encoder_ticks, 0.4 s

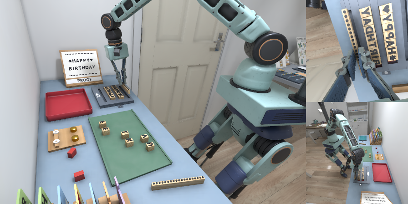R joints 19 53 -17 74 9 63 -143, 513 -301 73, -17 -1 -99, 94 29 -17, 9. Torso joints 358. Base. Camera 546 547 427, -21 -85 -48, -98 19 9
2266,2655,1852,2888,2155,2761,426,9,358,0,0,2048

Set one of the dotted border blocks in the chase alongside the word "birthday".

2263,2665,1851,2882,2151,2764,432,0,358,0,0,2048
